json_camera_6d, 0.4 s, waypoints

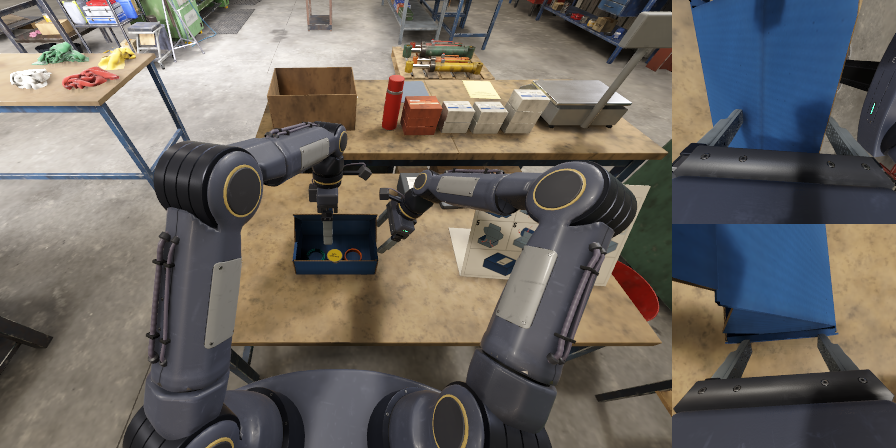R 132 36 811, -46 57 68, 0 -77 64, 90. L -19 3 700, 0 81 58, 0 58 -81, 110. Base. Head 0 50. Camera 737, 0 -64 -77
{"right": {"position": [0.132, 0.036, 0.811], "rotation": [-0.887, -0.300, -0.351, 0.004, -0.766, 0.643], "gripper": 0.090}, "left": {"position": [-0.019, 0.003, 0.700], "rotation": [1.000, 0.000, 0.000, 0.000, 0.581, -0.814], "gripper": 0.110}, "base": [0.000, 0.000, 0.000], "head": [-0.002, 0.873]}

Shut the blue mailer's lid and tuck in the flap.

{"right": {"position": [0.129, 0.045, 0.822], "rotation": [-0.882, -0.301, -0.362, -0.002, -0.766, 0.643], "gripper": 0.090}, "left": {"position": [-0.019, 0.004, 0.699], "rotation": [1.000, 0.000, -0.001, -0.001, 0.579, -0.815], "gripper": 0.110}, "base": [0.000, 0.000, 0.000], "head": [-0.002, 0.873]}
